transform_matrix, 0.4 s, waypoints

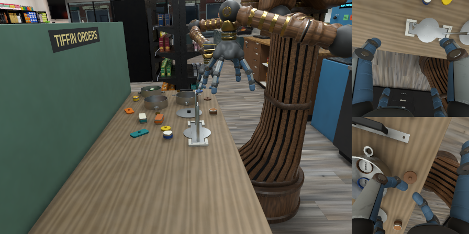R 392 -100 82, 0 0 -100, -86 51 0, 23, tips 0 -22 163, 147 0 157, 0 21 163, -146 0 158. L 377 539 278, 0 0 -100, 79 -61 0, 195, tips 0 110 179, 110 0 179, 0 -110 179, -110 0 179. Base. Camera 564 1531 537, 4 -93 -38, -100 -2 -5
right matrix: -0.508 -0.862 -0.001 0.392 -0.861 0.508 -0.003 -0.100 0.003 -0.001 -1.000 0.082; gripper: 0.023; thumb: 0.000 -0.022 0.163; index: 0.147 0.000 0.157; middle: 0.000 0.021 0.163; ring: -0.146 0.000 0.158
left matrix: 0.607 0.794 -0.002 0.377 0.794 -0.607 -0.002 0.539 -0.003 0.000 -1.000 0.278; gripper: 0.195; thumb: 0.000 0.110 0.179; index: 0.110 0.000 0.179; middle: 0.000 -0.110 0.179; ring: -0.110 0.000 0.179
base: 0.000 0.000 0.000

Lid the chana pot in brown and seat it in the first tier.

right matrix: -0.508 -0.862 0.000 0.393 -0.862 0.508 0.003 -0.100 -0.002 0.001 -1.000 0.010; index: 0.146 0.000 0.158
